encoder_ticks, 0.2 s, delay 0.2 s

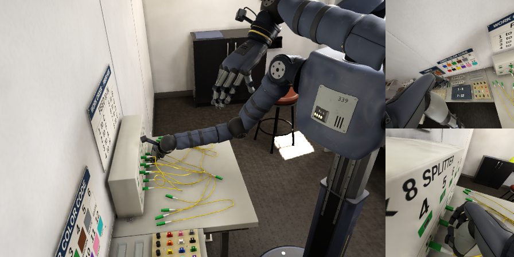R joints 13 26 12 69 -21 -75 114, 482 -618 935, 39 -20 -90, -47 -88 0, 0, tips 16 38 104, 19 53 108, 7 44 64, -9 41 58, -21 40 52. L joints 128 5 -83 93 92 -97 88, 430 -85 1472, 0 0 -100, -100 0 0, 96, tips 15 12 123, 21 -106 124, 4 -106 125, -13 -107 122, -28 -104 102. Torso joints 912. Base. Camera 863 420 1787, -44 -73 -53, -84 54 -5
2198,2338,2187,2836,1812,1200,3343,0,16,38,104,19,53,108,7,44,64,-9,41,58,-21,40,52,3510,2110,1100,3112,3094,948,3052,96,15,12,123,21,-106,124,4,-106,125,-13,-107,122,-28,-104,102,912,0,0,2048

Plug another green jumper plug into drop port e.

2204,2340,2185,2829,1812,1207,3341,0,20,46,101,20,43,102,7,45,63,-11,42,57,-21,41,51,3507,2109,1097,3106,3092,950,3047,96,15,12,123,21,-106,124,4,-106,125,-13,-107,122,-28,-104,102,912,0,0,2048
